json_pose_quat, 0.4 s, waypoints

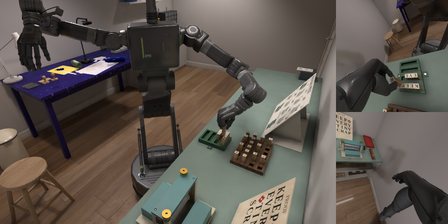R 395 -463 480, 0 0 -100, 100 0 0, 96, tips 15 -12 123, 21 106 124, 4 106 125, -13 107 122, -28 104 102. L 468 287 125, -1 0 -100, 26 96 0, 3, tips 15 -34 124, 16 -60 125, 7 -45 63, -10 -43 56, -22 -42 51. Base. Camera 1251 -74 722, -85 10 -52, 13 99 -3
{"right": {"position": [0.395, -0.463, 0.480], "rotation": [0.001, 0.707, 0.708, 0.001], "gripper": 0.096, "thumb": [0.015, -0.012, 0.123], "index": [0.021, 0.106, 0.124], "middle": [0.004, 0.106, 0.125], "ring": [-0.013, 0.107, 0.122], "little": [-0.028, 0.104, 0.102]}, "left": {"position": [0.468, 0.287, 0.125], "rotation": [0.004, -0.133, -0.991, 0.001], "gripper": 0.003, "thumb": [0.015, -0.034, 0.124], "index": [0.016, -0.060, 0.125], "middle": [0.007, -0.045, 0.063], "ring": [-0.010, -0.043, 0.056], "little": [-0.022, -0.042, 0.051]}, "base": [0.000, 0.000, 0.000]}

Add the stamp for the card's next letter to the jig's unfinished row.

{"right": {"position": [0.395, -0.464, 0.479], "rotation": [0.000, 0.707, 0.708, 0.002]}, "left": {"position": [0.456, 0.258, 0.106], "rotation": [0.008, -0.355, -0.935, -0.003], "gripper": 0.000, "thumb": [0.017, -0.045, 0.121], "index": [0.017, -0.050, 0.122], "little": [-0.021, -0.041, 0.051]}}
